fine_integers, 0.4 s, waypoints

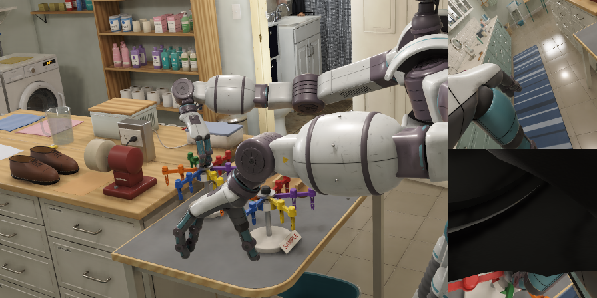R 789 -196 199, 0 1 -100, -56 83 1, 23, tips 21 32 153, 34 76 155, 9 75 155. L 423 601 336, 0 0 -100, -100 0 0, 119, tips 21 14 152, 30 -130 154, 6 -130 154. Base. Camera 3 1582 952, 35 -87 -35, -94 -33 -9
78926,-19646,19916,-9179,30028,176,2326,2125,3175,15330,3422,7589,15515,925,7493,15527,42284,60097,33552,-22219,22208,11,11900,2149,1358,15193,2992,-12966,15358,582,-13019,15446,0,0,0

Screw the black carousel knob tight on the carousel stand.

79035,-19722,19772,-7841,30348,70,599,2224,4226,15125,3322,6860,15305,825,7000,15296,42307,60078,33554,-22219,22207,17,11900,2149,1358,15193,2991,-12965,15358,582,-13018,15446,8,-11,-4
